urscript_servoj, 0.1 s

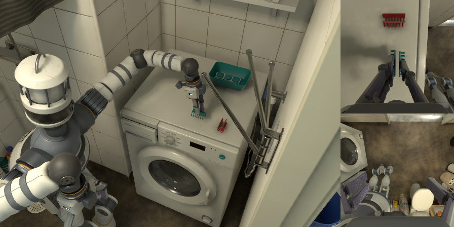R joints 170 38 66 85 -45 -111 45, 345 -220 277, 0 0 -100, 0 -100 0, 120. L joints 157 76 56 92 -82 -91 14, 413 462 82, 22 0 -98, 0 -100 0, 14. Torso joints 402. Camera 713 -452 1071, -30 62 -73, 91 42 -1
servoj([2.9598, 0.6651, 1.1467, 1.4885, -0.7786, -1.9340, 0.7902]) # right
rq_move(0) # right
servoj([2.7348, 1.3341, 0.9719, 1.6121, -1.4287, -1.5857, 0.2365]) # left
rq_move(225) # left
set_torso([0.402])

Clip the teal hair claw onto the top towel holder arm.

servoj([2.6799, 1.3384, 1.0705, 1.6119, -1.4375, -1.6353, 0.2453]) # left
rq_move(237) # left
